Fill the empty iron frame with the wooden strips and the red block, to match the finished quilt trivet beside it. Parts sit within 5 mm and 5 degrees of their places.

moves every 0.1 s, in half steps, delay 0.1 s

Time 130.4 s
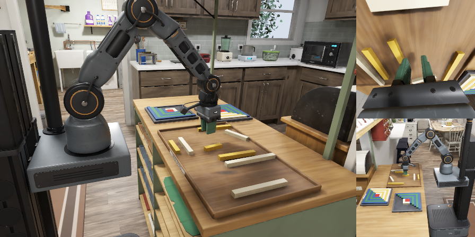C520 R534591463506600502456501590026e467483441

R516520447497498509500
R507524468497498507500
R500522486497498505500
R497514496
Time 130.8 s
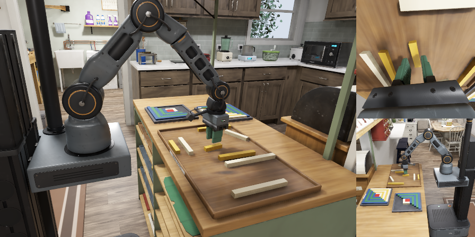C520 R538595454500600501454500589026e473486437

hold
hold
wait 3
R496500501
hold
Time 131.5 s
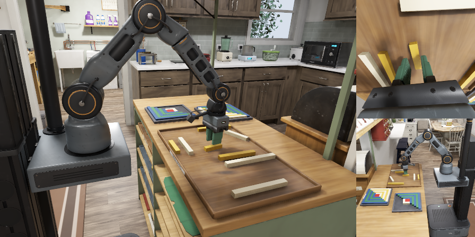C520 R538597454500600500454500589026e474487437

hold
hold
R498520500
R498534500
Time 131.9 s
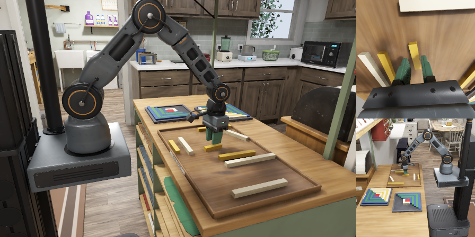C520 R538597454500600500454500589026e474487437

R496528501
R496512499
hold
R498502498
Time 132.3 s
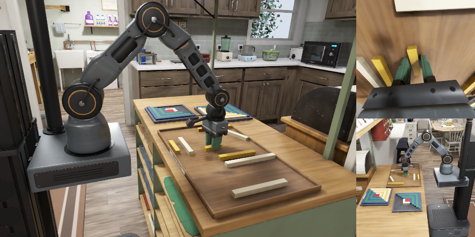C520 R537602454500600500454500589026e477490438

R498500498500500500473
R498500498
hold
hold
hold
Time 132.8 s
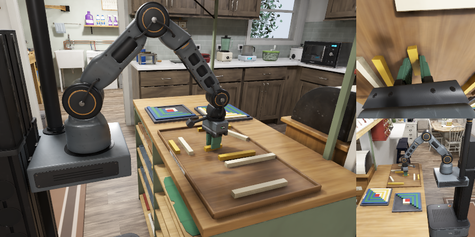C520 R537602454499600500454500589017e477490438

hold
R498498500
R496482501
R493466507
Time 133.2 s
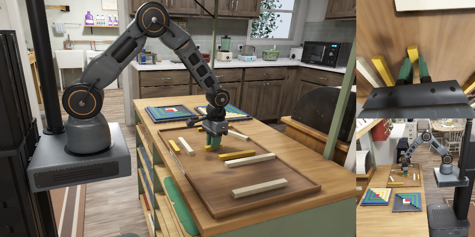C520 R538601454499600500454500589016e477490438

R484460527
R476462550500502500500
R465472574
R458484590500502500500
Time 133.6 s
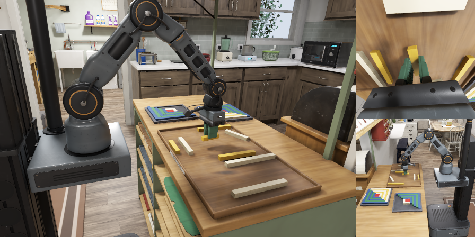C520 R534593462500600500455500589016e471486440

R455492598500504500500
R455498600
R457502596502502500500
R455502596502502500500
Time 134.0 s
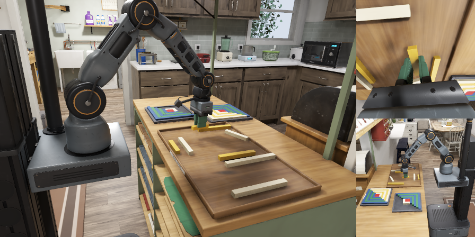C520 R525591483500600499457501590016e466485448

R455500596502504500500
R455500598
R455502596500502500500
R455502596500502500500
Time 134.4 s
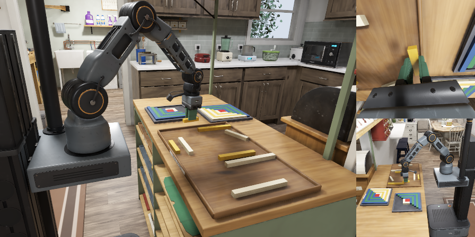C520 R516591504500600500459500591016e463487457

R455502596
R457502596502504500500
R457500598
R457502596500502500500
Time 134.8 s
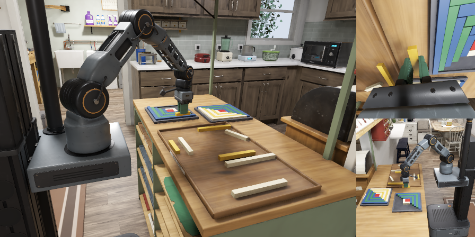C520 R507591526500600500461500592016e460492468

R456502594500502500500
R454502594502504500500
R455500596
R455500596502502500500
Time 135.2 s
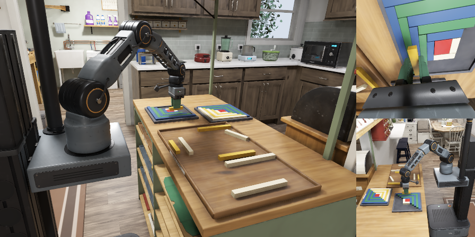C520 R498591547500600500463500593016e458500479

R456504590500502502500
R460506581500504502500
R466512566
R473516547502502500500
